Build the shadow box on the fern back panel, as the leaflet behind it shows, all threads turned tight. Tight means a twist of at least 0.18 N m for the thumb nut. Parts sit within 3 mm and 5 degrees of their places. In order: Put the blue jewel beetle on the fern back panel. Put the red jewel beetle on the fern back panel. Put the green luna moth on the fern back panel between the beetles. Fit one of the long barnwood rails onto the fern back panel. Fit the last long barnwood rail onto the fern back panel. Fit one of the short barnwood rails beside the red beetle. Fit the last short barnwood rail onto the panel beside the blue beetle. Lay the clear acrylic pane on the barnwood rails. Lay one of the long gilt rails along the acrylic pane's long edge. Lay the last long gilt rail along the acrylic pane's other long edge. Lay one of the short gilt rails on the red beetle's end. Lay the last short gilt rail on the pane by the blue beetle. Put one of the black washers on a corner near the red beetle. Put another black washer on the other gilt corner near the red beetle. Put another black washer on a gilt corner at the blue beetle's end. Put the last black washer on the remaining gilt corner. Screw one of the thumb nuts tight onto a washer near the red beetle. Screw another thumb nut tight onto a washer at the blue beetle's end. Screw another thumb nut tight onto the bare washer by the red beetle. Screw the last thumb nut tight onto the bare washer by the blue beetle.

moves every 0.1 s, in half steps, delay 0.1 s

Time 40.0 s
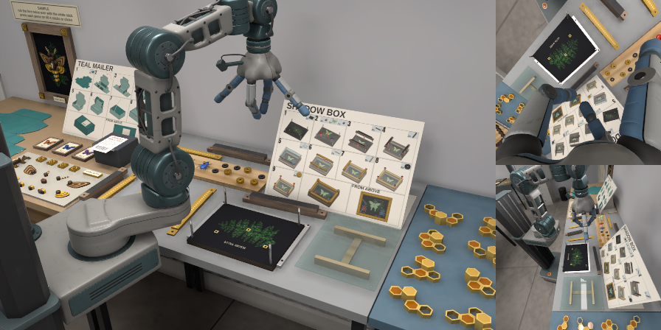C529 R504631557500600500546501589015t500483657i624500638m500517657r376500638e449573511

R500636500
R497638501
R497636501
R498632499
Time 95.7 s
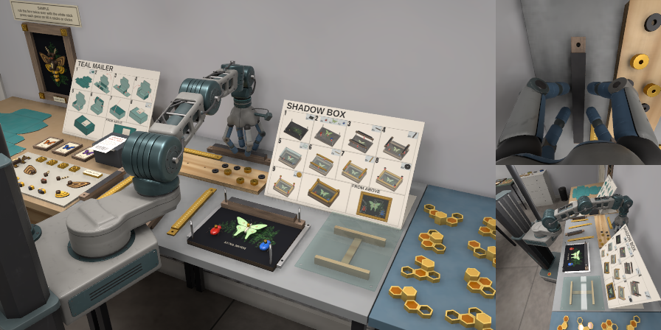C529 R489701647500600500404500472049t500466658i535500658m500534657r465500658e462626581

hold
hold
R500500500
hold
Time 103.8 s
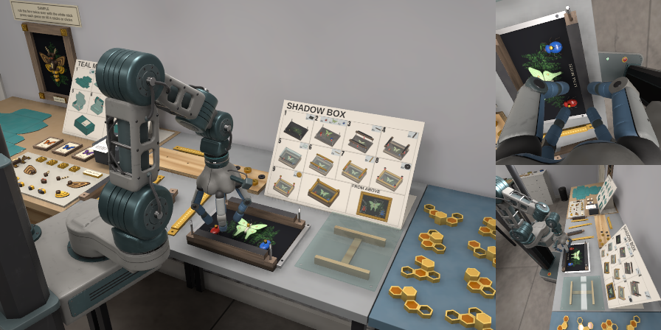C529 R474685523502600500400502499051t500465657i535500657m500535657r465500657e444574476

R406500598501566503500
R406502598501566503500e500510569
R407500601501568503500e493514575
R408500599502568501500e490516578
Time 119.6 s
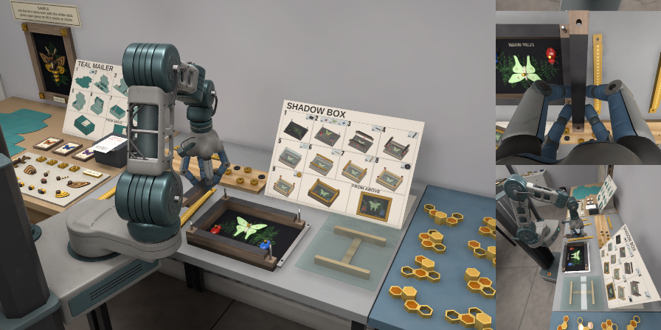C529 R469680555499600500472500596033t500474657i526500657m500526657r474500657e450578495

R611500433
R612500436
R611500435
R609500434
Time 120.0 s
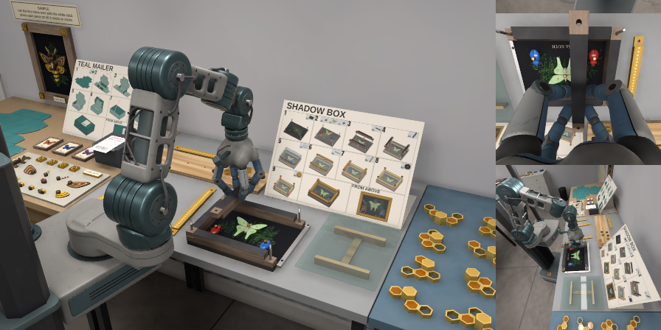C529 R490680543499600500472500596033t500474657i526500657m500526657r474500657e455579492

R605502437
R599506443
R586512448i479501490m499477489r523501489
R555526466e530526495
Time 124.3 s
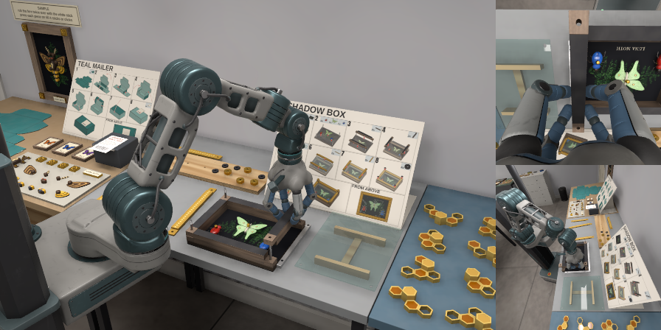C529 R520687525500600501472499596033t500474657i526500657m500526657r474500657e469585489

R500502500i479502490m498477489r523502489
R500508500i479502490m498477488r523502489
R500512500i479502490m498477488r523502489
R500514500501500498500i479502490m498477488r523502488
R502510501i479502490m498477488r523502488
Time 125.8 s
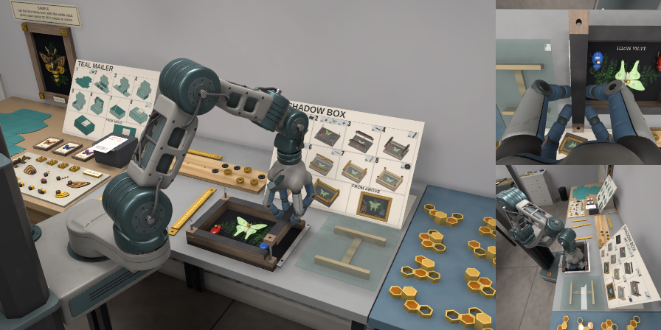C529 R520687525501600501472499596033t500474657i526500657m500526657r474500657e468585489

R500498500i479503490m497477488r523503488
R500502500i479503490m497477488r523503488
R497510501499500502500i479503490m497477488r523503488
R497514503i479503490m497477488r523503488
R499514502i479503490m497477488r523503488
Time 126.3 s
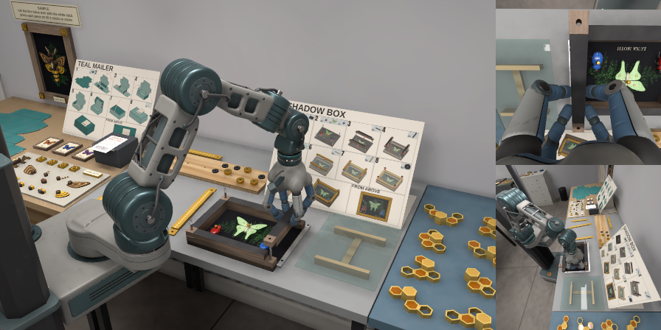C529 R520688525500600501472499596033t500474657i526500657m500526657r474500657e469585489

R500510500i479503490m497477488r523503488
Ri479503490m497477488r523503488
Ri479503490m497477488r523503488
Ri479503490m497477488r523503488
Ri479503490m497477488r523503488
R498498499i479503490m497477488r523503488
R498488499i479503490m497477488r523503488
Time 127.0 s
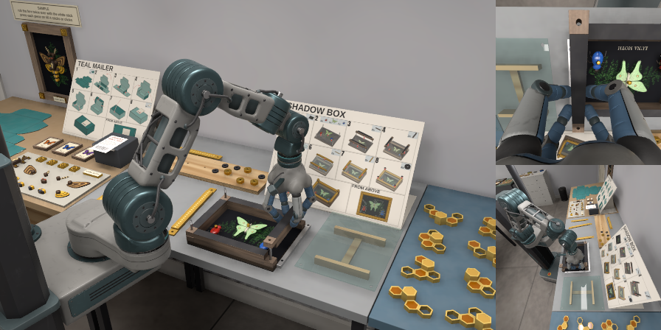C529 R520689525501600501472499596033t500474657i526500657m500526657r474500657e470585490

R500482500i479503490m497477488r523503488
Ri479503490m497477488r523503488
Ri479503490m497477488r523503488
R500500500i479503490m497477488r523503488
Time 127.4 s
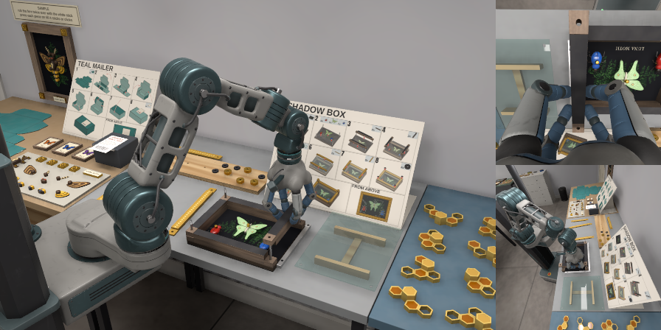C529 R520687525500600501472499596033t500474657i526500657m500526657r474500657e469585489

Ri479503490m497477488r523503488
R500502500i479503490m497477488r523503488
R502510501i479503490m497477488r523503488
R502516501i479503490m497477488r523503488
R502514501i479503490m497477488r523503488
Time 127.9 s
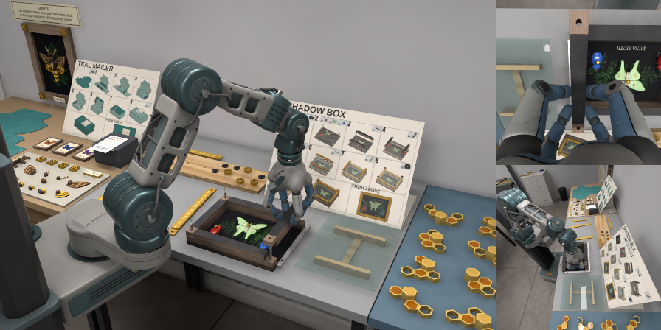C529 R520688525500600501472499596033t500474657i526500657m500526657r474500657e469585489

R500508500i479503490m497477488r523503488
R500506500i479503490m497477488r523503488
Ri479503490m497477488r523503488
Ri479503490m497477488r523503488
Ri479503490m497477489r523503489
R500500500t500511496i479503490m497477489r523503489
R500488500i479503490m497477489r523503489
R500482500i479503490m497477488r523503488
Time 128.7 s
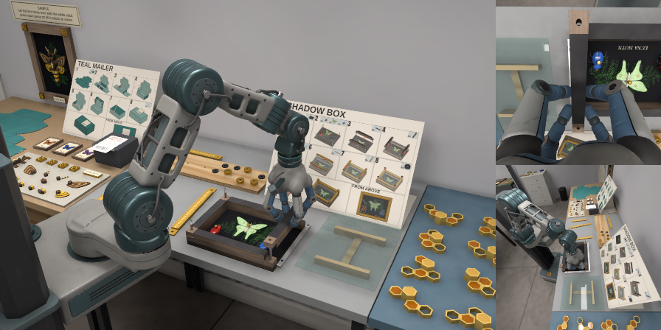C529 R520689525500600501472499596033t500474657i526500657m500526657r474500657e470585490

Ri480503490m497477488r523503488
Ri480503490m497477488r523503488
Ri480503490m497477488r523503488
Ri480503490m497477488r523503488
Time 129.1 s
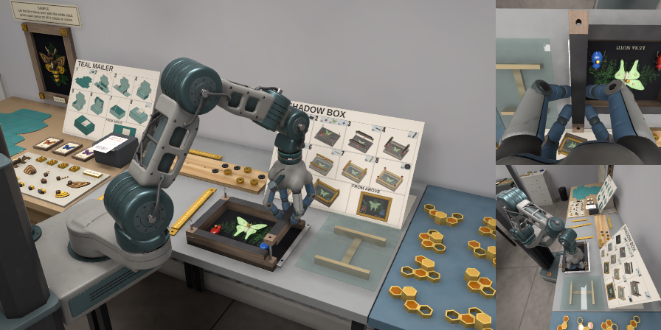C529 R520687525500600501472499596033t500474657i526500657m500526657r474500657e469585489

R498502499i480503490m497477488r523503488
R499510497i480503490m497477488r523503488
R499514497i480503490m497477488r523503488
R499514497i480503490m497477488r523503488
R498510499i480503490m497477488r523503488
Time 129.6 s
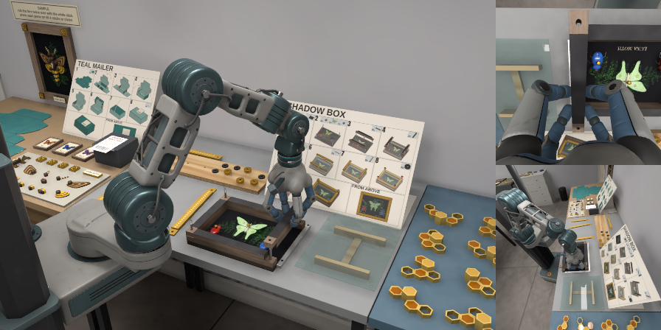C529 R520689525500600501472499596033t500474657i526500657m500526657r474500657e470585489

Ri480503490m497477488r523503488
Ri480503490m497477488r523503488
Ri480503491m497477489r523503489
Ri480503491m497477489r523503489
R500500500i480503491m497477489r523503489
R500488500i480503490m497477488r523503488
R500482500i480503490m497477488r523503488
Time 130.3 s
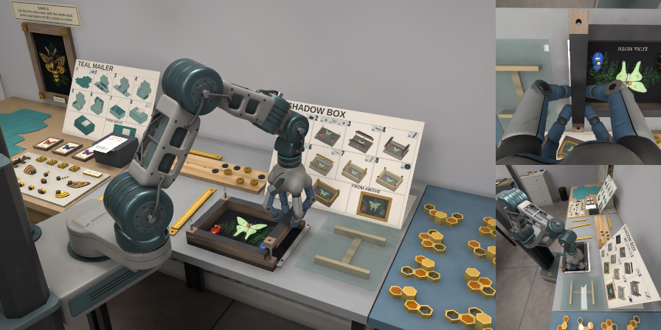C529 R520689525500600501472499596033t500474657i526500657m500526657r474500657e470585490

Ri480503490m497477488r523503488
Ri480503490m497477488r523503488
R500500500i480503490m497477488r523503488
Ri480503490m497477488r523503488
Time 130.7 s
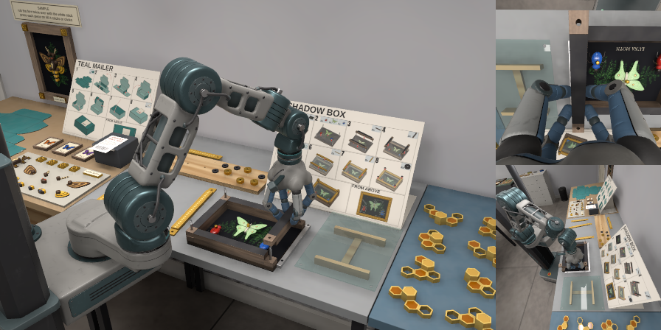C529 R520687525500600501472499596033t500474657i526500657m500526657r474500657e469584489

R500498500i480503491m497477489r523503489
R502496505i480503491m497477489r523503489
R504496506i480503490m497477488r523503488
Ri480503490m497477488r523503488
Ri480503490m497477488r523503488
Ri480503491m497477489r523503489
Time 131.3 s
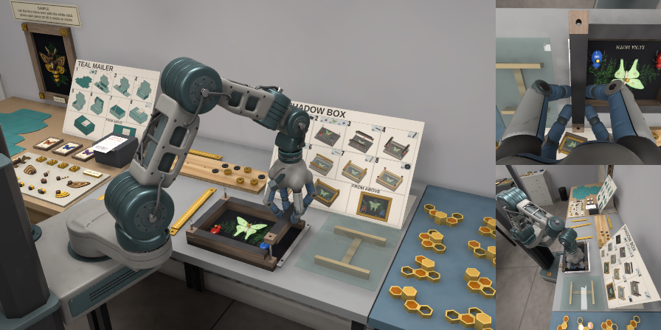C529 R520686526500600501472499596033t500474657i526500657m500526657r474500657e469584489

Ri480503491m497477489r523503489
R499504502i480503490m497477489r523503488
R499512502497500501500i480503490m496477489r523503488e505510504
R500518500i480503490m496477489r523503488
R501516498i480503491m496477489r523503489
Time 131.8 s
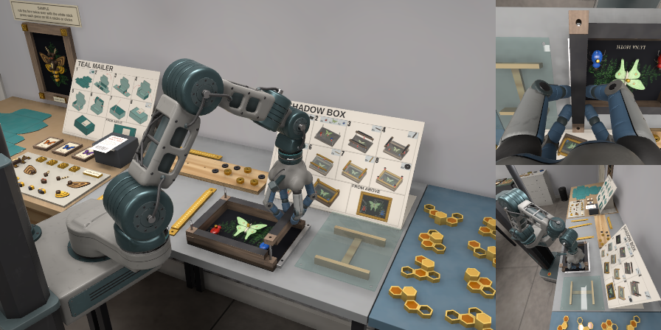C529 R520688526500600500471500596033t500474657i526500657m500526657r474500657e470585490

R500512500i480503491m496477489r523503489
Ri480503491m496477489r523503489
Ri480503490m496477489r523503488
Ri480503490m496477489r523503488
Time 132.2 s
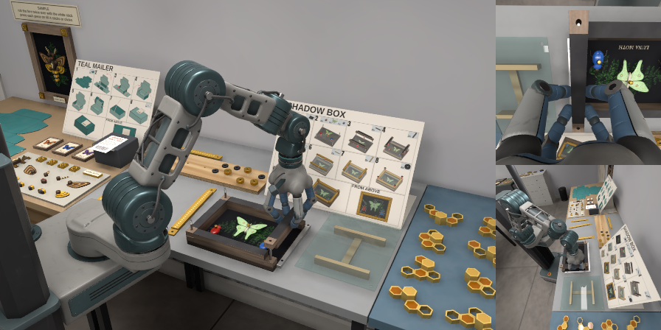C529 R520690526500600500472500596033t500474657i526500657m500526657r474500657e471586491

Ri480503491m496477489r523503489
R500508500i480503491m496477489r523503489
R501524498i480503491m496477489r523503489
R503534499i480503490m496477489r523503488
R503536499i480503490m496477489r523503488
R500532500i480503490m496477488r523503488
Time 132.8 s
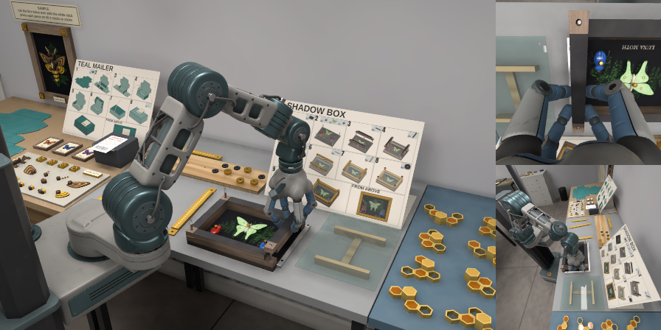C529 R521694526500600500472500596033t500474657i526500657m500526657r474500657e472588492

R500528500i480503490m496477489r523503489
R500520500i480503491m496477489r523503489
Ri480503491m496477489r523503489
Ri480503491m496477489r523503489
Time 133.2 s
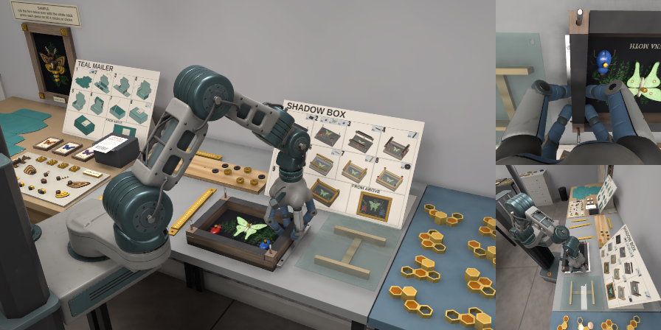C529 R521700526500600500472500596033t500474657i526500657m500526657r474500657e475590493

Ri480503490m496477489r523503489
R500500500i480503490m496477489r523503489
Rt500506498i490502496m498488495r512502495
R500498500t500501500i500500501m500501500r499500500
Rt500498500i502500500m500502500r498500500
Rt500496500i504500500m500504500r496500500
R500490500t500493500i506500500m500506500r494500500
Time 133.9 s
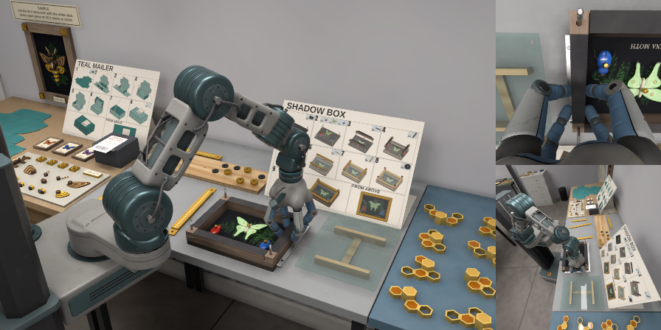C529 R521700526500600500472500596037t500472657i529500658m500528657r472500657e474590493

R500476500t500493500i507500500m500507500r493500500
R500460500t500496500i504500500m500505500r495500500
R500448500m500502500r498500500
R500448500
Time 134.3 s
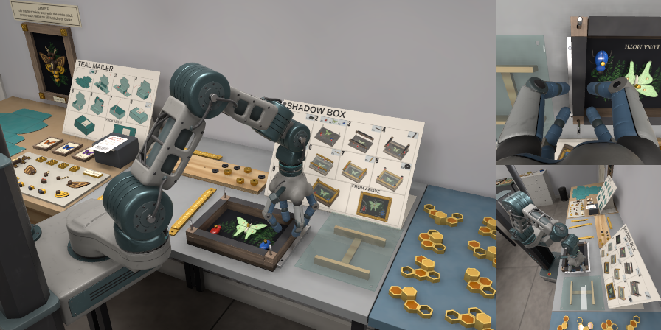C529 R521694526500600500472500596051t500465657i535500657m500535657r465500657e473588492

R500458500
R500474500
hold
R500498500
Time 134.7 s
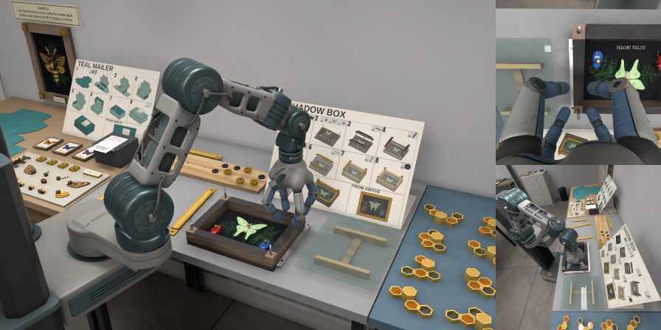C529 R521686526500600500472500596051t500465657i535500657m500535657r465500657e470585490

hold
hold
Rt500480501i494500501m500513501r505500500
Rt500472503i486500495m500516502
Rt500472502i485500495m500516502r504500500
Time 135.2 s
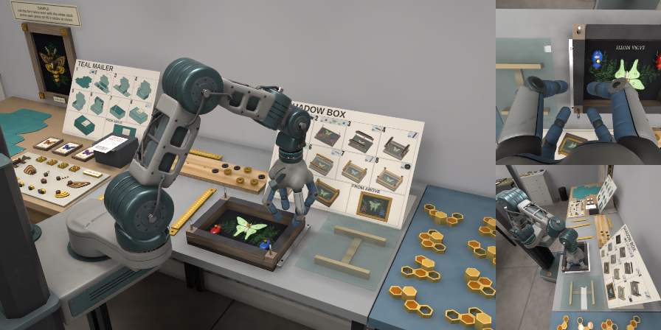C529 R521686526500600500472500596065t500456658i532500658m500540658r467500657e470585490

Rt500471498i485500494m500516501
Rt500471495i486500493m500516500
Rt500471493i486500493m500516500
Rt500472490i487500492m500516499
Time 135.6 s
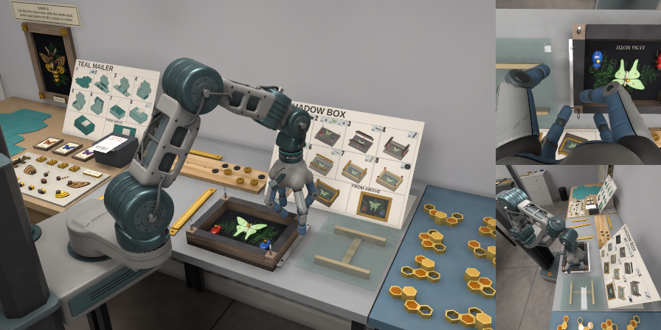C529 R521686526500600500472500596123t500418657i514500650m500559659r470500657e470585490

Rt500476490i487500491m500516498
Rt500481491i488500491m500516497
Rt500487493i488500490m500516496
Rt500489494i489500490m500516496
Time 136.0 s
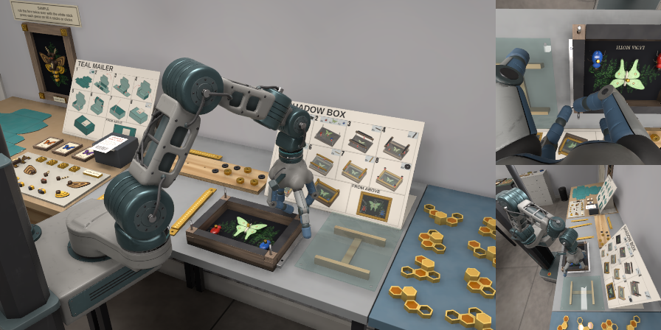C529 R521686526500600500472500596160t500389645i499500640m500578658r470500657e470585490

Rt500490494i490500489m500516495
Rt500491494i493500497m500495504
Rt500494495i491500489m500504500
Ri491500488m500515493
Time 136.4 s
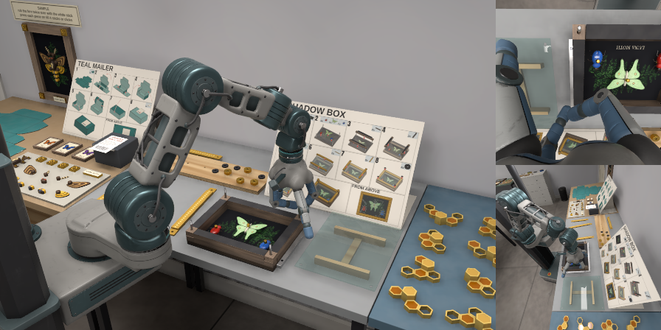C529 R521686526500600500472500596160t500376638i488500631m500588656r470500657e470585490

Ri491500488m500516493
Ri492500488m500515493
Ri494500488m500511494
Rm500510495
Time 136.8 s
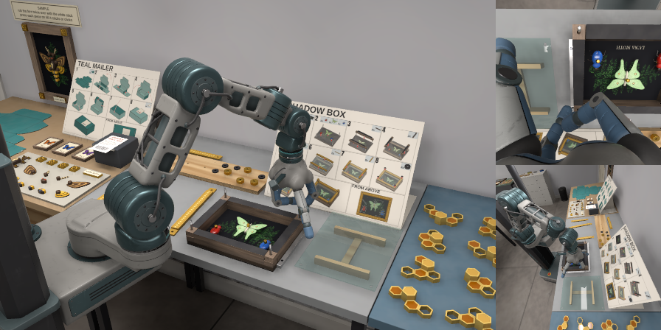C529 R521686526500600500472500596160t500376637i478500617m500604649r470500657e470585490

Ri498500492m500508495
Ri499500494m500506497
Ri500500494m500506497
Ri500500494
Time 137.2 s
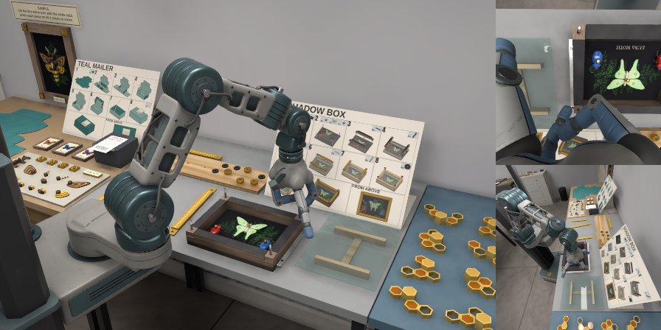C529 R521686526500600500472500596160t500376637i475500607m500614644r470500657e470585490

Ri501500495m500505497
Ri501500495m500505496
Ri501500495m500505496
Rm500505496
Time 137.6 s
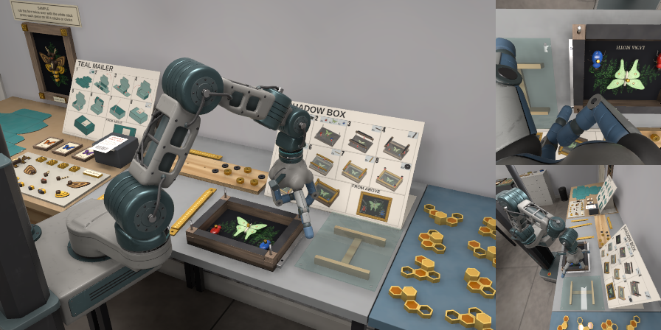C529 R521686526500600500472500596160t500376637i476500601m500619641r470500657e470585490

hold
Rm500504497
Rm500504497
Rm500504497
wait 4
R504500491503512499500
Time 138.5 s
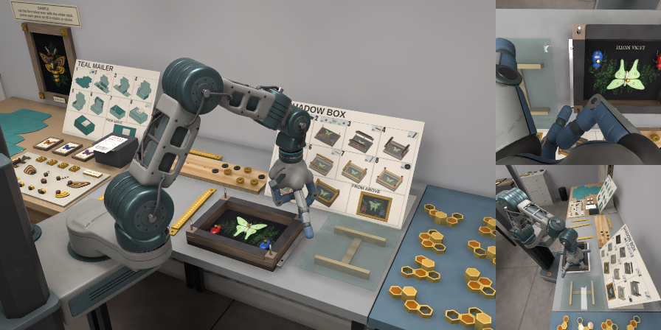C529 R521686526500600500472500596160t500376637i477500598m500626636r470500657e470585490

R508500481505526498500
R511500468510542496500
R514500460512552496500e487498458
R516500455514558497500
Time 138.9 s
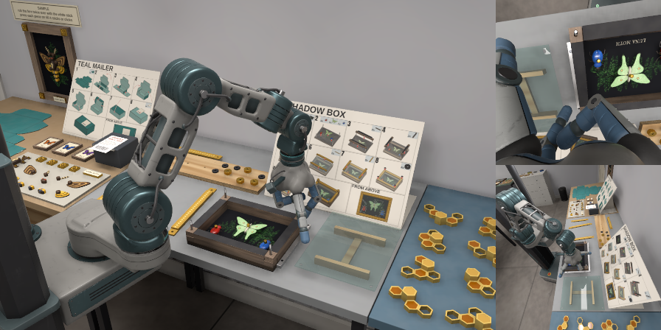C529 R523687521503600505494496600160t500376637i477500598m500626636r470500657e468584484

R516498455516558498500
R516500455518560499500
R516500455519560501500
R517500453518560503500
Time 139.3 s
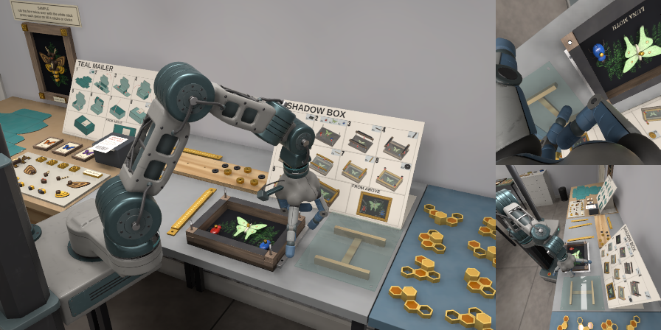C529 R526686512508599514537484592160t500376637i477500598m500626636r470500657e466583476

R519500454518560503500
R516500455519558506500
R517500453521558506500
R517500453523558507500
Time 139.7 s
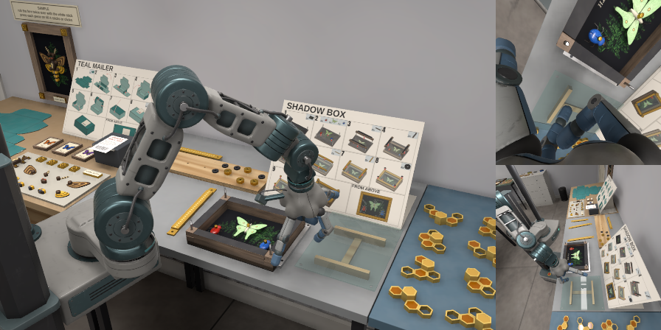C529 R530686502513596523572475564160t500376637i477500598m500626636r470500657e465583468

R516500455522558509500
R516500455523556512500
R516502455525556512500e503512460
R519502454525556512500e504516458
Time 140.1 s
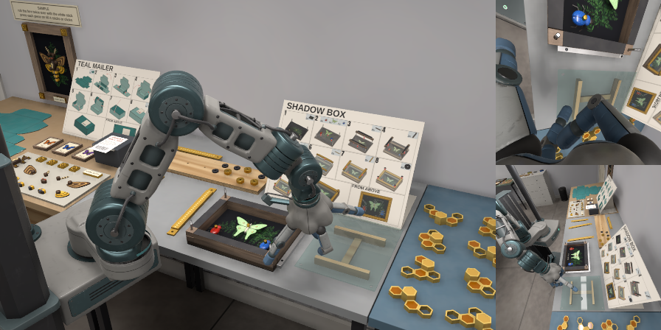C529 R533686494517593531592473530160t500376637i477500598m500626636r470500657e466583463

R516500455524554514500
R518502456526554515500
R516506455527554518500
R516508455527550518500
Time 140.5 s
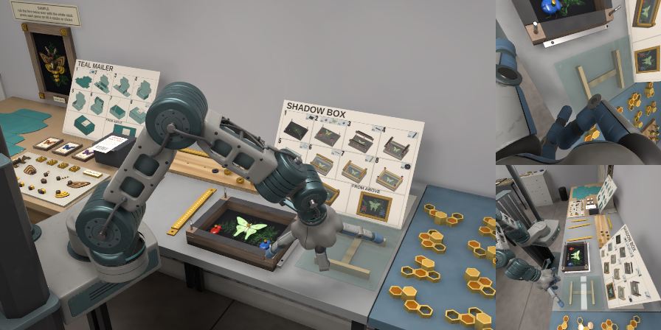C529 R537687485522589540597482486160t500376637i477500598m500626636r470500657e467586455

R514512460526544517500
R511522474517530511500
R505530487509516506500
R502522496
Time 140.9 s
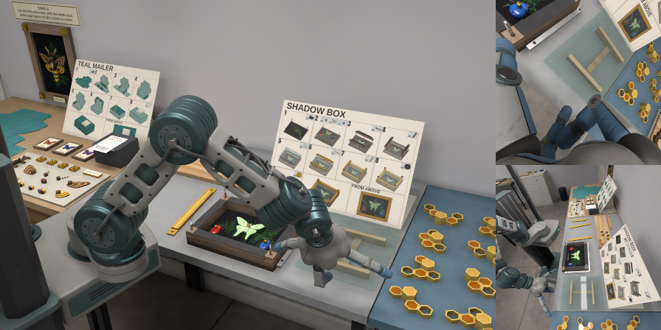C529 R540689477526584547589499454160t500376637i477500598m500626636r470500657e470590448

R499510497500502500500
hold
hold
R501498503
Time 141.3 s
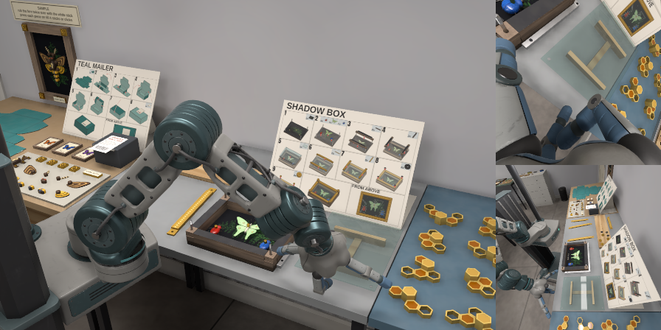C529 R540692476527584548587500451160t500376637i477500598m500626636r470500657e471591447

hold
Rt500499499m500499501r506500501
Rr509500499
Rr510500498
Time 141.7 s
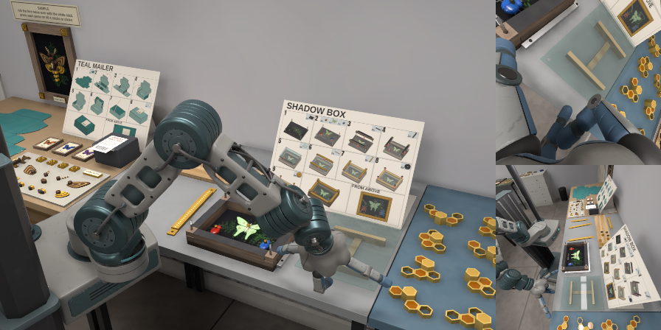C529 R541692476527584548587500452160t500376637i477500598m500626636r472500658e471591447

Rr512500497
Rr511500497
Rr511500497
Rr511500496
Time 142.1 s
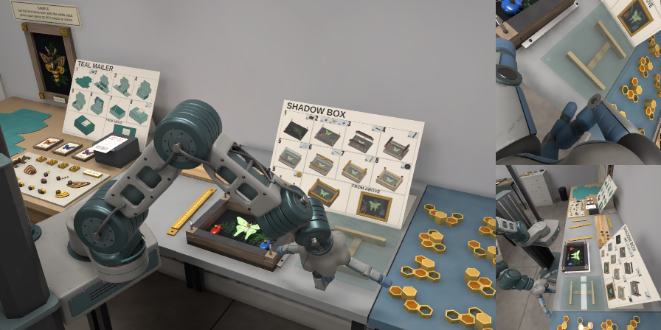C529 R541692476527584548587500452160t500376637i477500598m500625637r485500655e471591447

Rr511500495
Rr511500495
Rr510500495
Rr508500496
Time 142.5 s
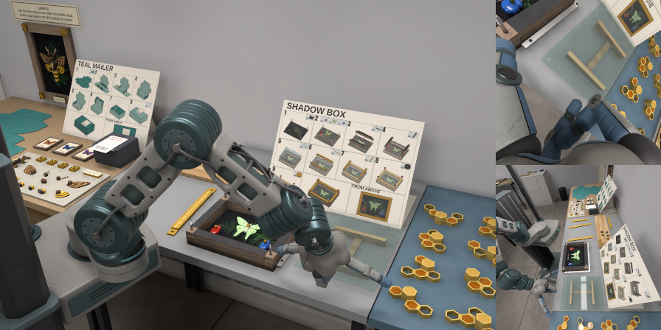C529 R541692476527584548587500452160t500376637i477500598m500625637r497500650e471591447

hold
hold
R497524501501500503500
R495546502502500505500
